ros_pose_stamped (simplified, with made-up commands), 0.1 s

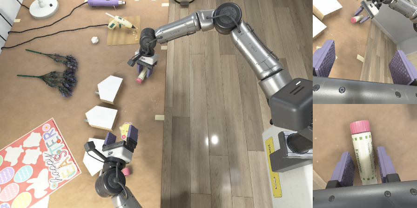R 601 -433 783, 18 37 -91, 90 -44 0, 41. L 633 -69 948, -3 -97 -26, -85 -11 52, 94. Camera 444 143 1676, 9 -41 -91, -100 -5 -8
right_pose: {position: {x: 0.6014, y: -0.4325, z: 0.7830}, orientation: {x: -0.830, y: -0.517, z: -0.176, w: 0.111}}
right_gripper: {position: 0.0414}
left_pose: {position: {x: 0.6330, y: -0.0691, z: 0.9478}, orientation: {x: 0.688, y: -0.394, z: 0.283, w: 0.540}}
left_gripper: {position: 0.0940}

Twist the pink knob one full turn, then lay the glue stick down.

right_pose: {position: {x: 0.6014, y: -0.4323, z: 0.7832}, orientation: {x: -0.830, y: -0.517, z: -0.176, w: 0.111}}
right_gripper: {position: 0.0450}
left_pose: {position: {x: 0.6330, y: -0.0690, z: 0.9478}, orientation: {x: 0.688, y: -0.394, z: 0.283, w: 0.540}}
